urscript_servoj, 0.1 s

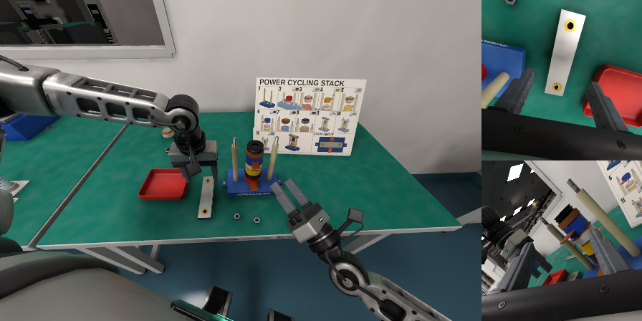R joints 15 44 -65 119 -106 -26 -11, 377 -8 151, 65 73 22, 70 -46 -54, 68. L joints 104 57 -117 123 -92 73 -96, 363 223 113, 1 -1 -100, -34 94 -1, 68. Torso joints 415. Base. Head 17 46. Camera 117 24 490, 66 21 -72, 30 -95 0
servoj([0.2582, 0.7651, -1.1400, 2.0762, -1.8433, -0.4513, -0.1903]) # right
rq_move(97) # right
servoj([1.8185, 1.0003, -2.0352, 2.1435, -1.5995, 1.2778, -1.6736]) # left
rq_move(96) # left
set_torso([0.415])
set_base([0.000, 0.000, 0.0000])
set_head([0.3052, 0.8011])

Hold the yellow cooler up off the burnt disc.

servoj([0.1428, 0.6433, -1.0127, 2.0924, -1.4602, -0.3299, -0.6706]) # right
servoj([1.8182, 0.9985, -2.0345, 2.1414, -1.5974, 1.2793, -1.6743]) # left
set_base([0.000, 0.000, 0.0001])
set_head([0.3026, 0.7982])
